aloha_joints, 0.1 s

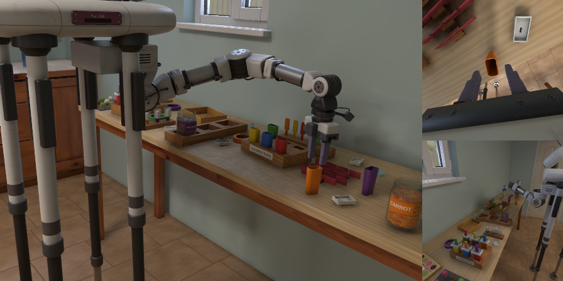R joints 23 108 100 76 70 86 -77, 538 -525 984, 1 1 -100, -33 -94 -1, 47. Torso joints 637. Base. Camera -494 -1172 1407, 64 70 -31, 75 -66 4
[0.397, 1.891, 1.745, 1.328, 1.222, 1.493, -1.349, 0.43, 0.637, 0.000, 0.000, 0.000]

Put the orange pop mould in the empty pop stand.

[0.405, 1.882, 1.754, 1.323, 1.227, 1.486, -1.366, 0.43, 0.637, 0.000, 0.000, 0.000]
